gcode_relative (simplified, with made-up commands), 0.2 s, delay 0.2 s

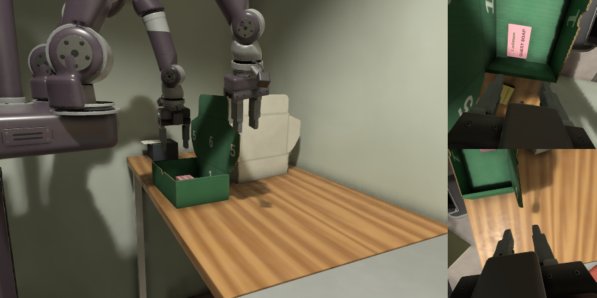R 400 -279 228, 17 21 -96, 98 -13 14, 35. L 374 52 125, 5 8 -100, -98 18 -3, 64. Base. Camera -81 -868 323, 57 80 -20, 82 -58 1

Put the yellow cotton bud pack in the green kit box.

T1 G91 G1 X0.0 Y0.4 Z0.1
T2 G91 G1 X14.0 Y39.2 Z-16.6 A-4.2 B2.1 C-4.8 S66.6
